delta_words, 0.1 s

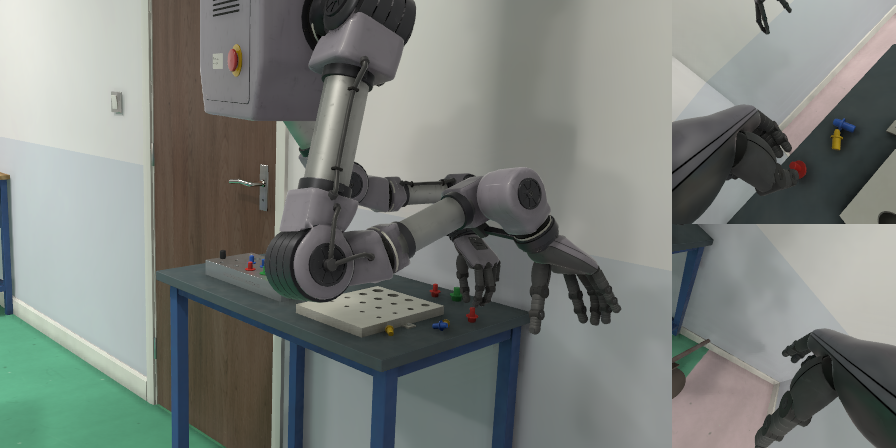R 353 342 1097, 9 98 -16, 85 1 53, 96, tips 15 -12 123, 26 105 124, 5 106 125, -16 106 122, -40 102 103. L 313 452 1596, 3 100 -5, -46 5 89, 25, tips 15 -27 125, 22 -66 125, 5 -67 125, -11 -40 66, -27 -37 59. Base. Camera 500, 1 18 98, 100 -3 0

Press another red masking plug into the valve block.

L left 1 down 12 away 1 open 1t500501500i500500500m500500500r500500500l500500500 B500500500
